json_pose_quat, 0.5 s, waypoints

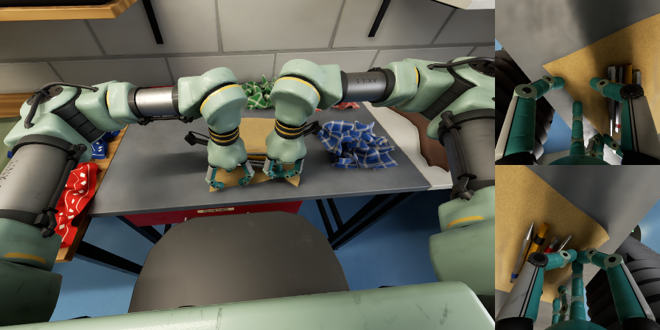R 385 -117 805, 0 -1 -100, -100 6 0, 0, tips 0 -9 143, 4 4 141, -6 4 142. L 386 17 797, 0 0 -100, 99 11 0, 45, tips 0 30 146, 27 -16 146, -27 -15 146. Base. Head -5 51. Camera 101 -7 1208, 62 -5 -78, -8 -100 0
{"right": {"position": [0.385, -0.117, 0.805], "rotation": [0.002, 0.685, -0.728, 0.001], "gripper": 0.000, "thumb": [0.000, -0.009, 0.143], "index": [0.004, 0.004, 0.141], "middle": [-0.006, 0.004, 0.142]}, "left": {"position": [0.386, 0.017, 0.797], "rotation": [0.001, -0.668, -0.744, 0.000], "gripper": 0.045, "thumb": [0.000, 0.030, 0.146], "index": [0.027, -0.016, 0.146], "middle": [-0.027, -0.015, 0.146]}, "base": [0.000, 0.000, 0.000], "head": [-0.082, 0.897]}

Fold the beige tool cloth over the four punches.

{"right": {"position": [0.385, -0.117, 0.804], "gripper": 0.015, "thumb": [0.000, 0.010, 0.130], "index": [-0.015, -0.009, 0.124], "middle": [0.017, -0.009, 0.122]}, "left": {"position": [0.386, 0.017, 0.791], "gripper": 0.040, "thumb": [0.000, 0.027, 0.146], "index": [0.022, -0.013, 0.145], "middle": [-0.022, -0.013, 0.145]}}
